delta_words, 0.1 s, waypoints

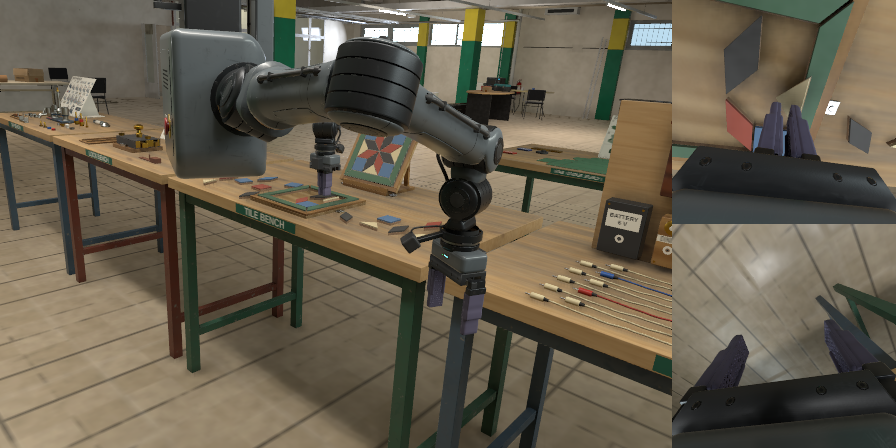R 218 405 810, 0 100 0, -36 0 93, 94. L -19 406 1650, 3 100 -2, 71 -3 -70, 10. Base. Camera 460, 1 30 95, 100 -5 0

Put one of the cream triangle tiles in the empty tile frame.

R left 1 L away 4 tipnear 5 tipright 5 open 33 B500500500
